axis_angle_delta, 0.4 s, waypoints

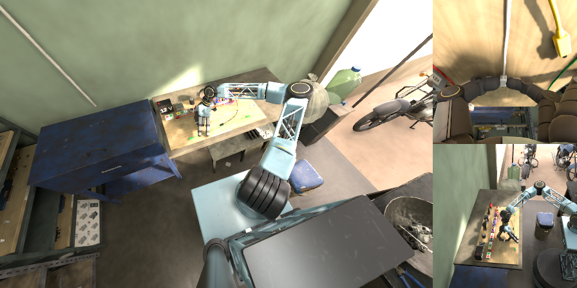R 684 88 24, -5 45 -89, -100 -4 3, 9, tips 0 -21 157, 30 128 154, 0 12 161, -30 125 157. Camera 3 181 852, 49 -17 -86, -33 -94 0

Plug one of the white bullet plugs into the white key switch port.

position: -0.3 -0.1 -0.8; rotation: 0.32 -0.90 0.28 1.0; gripper: 0.0; thumb: 0.0 1.8 -1.1; index: 0.0 -0.7 0.6; middle: 0.0 -2.7 -2.1; ring: 0.0 -0.8 0.7
